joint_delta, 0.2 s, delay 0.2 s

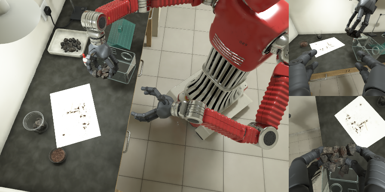R joints 102 28 -61 57 -95 96 -97, 729 -208 951, 20 32 -93, 59 -79 -14, 74, tips 19 -39 146, 18 51 147, -18 28 146, -18 -42 146. L joints 72 31 -47 98 -109 48 -94, 685 9 940, 52 -77 -36, -83 -56 1, 103, tips 18 60 146, 18 -59 147, -18 -60 147, -18 60 147. Torso joints 260. Camera 887 331 1808, -24 -35 -90, -81 59 -1

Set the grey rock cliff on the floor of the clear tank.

R445647548734518524591485t500516497i501476498m501477493r501521497 L519529513550468561595501t500500500i500500500m500500500r500500500
